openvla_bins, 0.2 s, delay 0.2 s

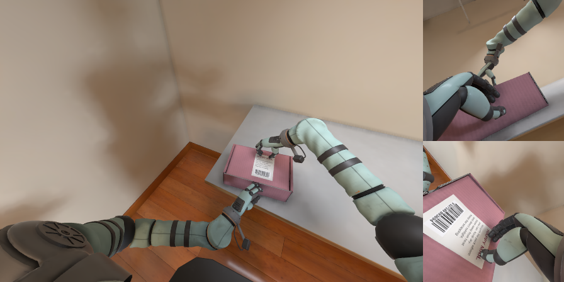R 222 57 620, 9 63 77, -86 -33 38, 26, tips 12 20 104, 17 59 105, 4 58 105. L 171 194 553, 77 -3 63, -13 97 20, 18, tips 13 -24 105, 18 -55 105, 3 -54 105. Base. Head 24 38. Camera 584, -5 -71 -70

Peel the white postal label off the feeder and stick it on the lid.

123 137 120 128 128 128 34 128 127 128 128 128 128 127 129 128 128 128 128 128 128 128 59 128 128 128 128 128 128 128 127 128 128 128 128 128 128
